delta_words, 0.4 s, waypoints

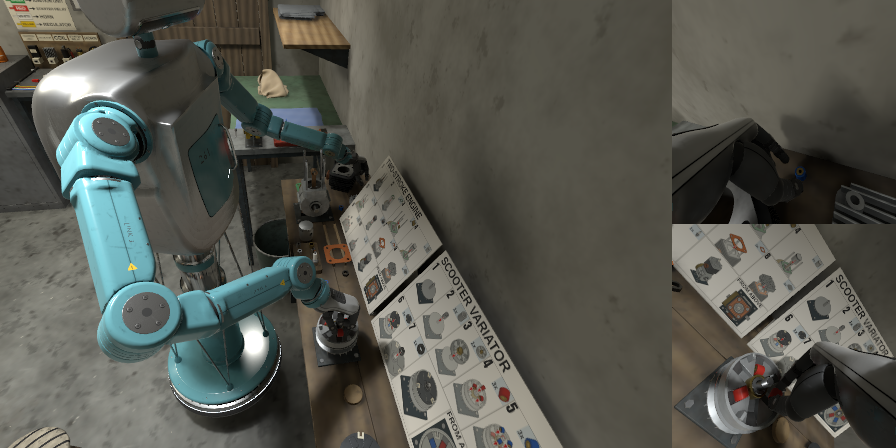R 51 726 450, 2 99 -16, 99 0 15, 2, tips 16 35 125, 16 59 126, 6 45 63. L 158 789 1175, 36 90 -23, -52 -1 -85, 16, tips 15 -25 124, 15 -69 125, 6 -43 74. Base. Camera 836, 4 66 75, 100 -6 0

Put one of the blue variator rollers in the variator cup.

R down 3 tipaway 0 close 2t502511497i502488496m500500500 L right 0 tipaway 0t500501500i500500500m500500500 B500500500
